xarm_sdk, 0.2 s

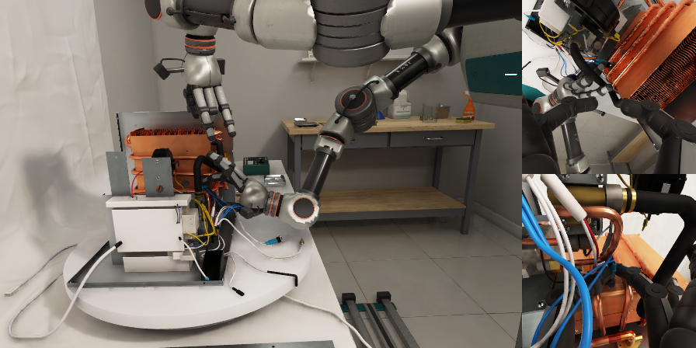R 736 30 231, 98 0 22, -22 10 97, 0, tips 0 -6 142, 23 91 137, 0 12 149, -23 78 145. L 732 60 395, 16 -25 -96, 66 -69 29, 24, tips 0 22 129, 23 -102 129, 0 -20 131, -23 -103 129. Base. Camera 475 794 475, 16 -95 -26, -99 -16 -3
right.set_servo_cartesian([735.6, 30.2, 230.8, 77.3, 5.4, 88.7])
right.set_gripper_position(2)
right.move_thumb(0.0, -5.8, 142.4)
right.move_index(23.0, 90.8, 137.2)
right.move_middle(0.0, 12.1, 148.9)
right.move_ring(-23.0, 77.6, 145.5)
left.set_servo_cartesian([732.0, 60.1, 395.3, 163.3, 3.2, 42.6])
left.set_gripper_position(162)
left.move_thumb(0.0, 21.9, 128.8)
left.move_index(23.0, -102.4, 129.4)
left.move_middle(0.0, -19.9, 130.9)
left.move_ring(-23.0, -102.5, 129.3)
base.move(0.0, 0.0, 0.0)

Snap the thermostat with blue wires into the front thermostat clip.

right.set_servo_cartesian([737.5, 31.2, 230.9, 77.0, 4.9, 87.7])
right.set_gripper_position(0)
right.move_thumb(0.0, 2.2, 138.5)
right.move_index(23.0, 86.6, 139.7)
right.move_middle(0.0, -6.9, 140.6)
right.move_ring(-23.0, 77.2, 145.6)
left.set_servo_cartesian([732.4, 60.2, 394.7, 163.3, 3.2, 42.6])
left.set_gripper_position(164)
left.move_thumb(0.0, 22.1, 128.8)
left.move_index(23.0, -102.9, 129.2)
left.move_middle(0.0, -19.8, 130.7)
left.move_ring(-23.0, -102.5, 129.4)
base.move(0.0, -0.1, 0.0)
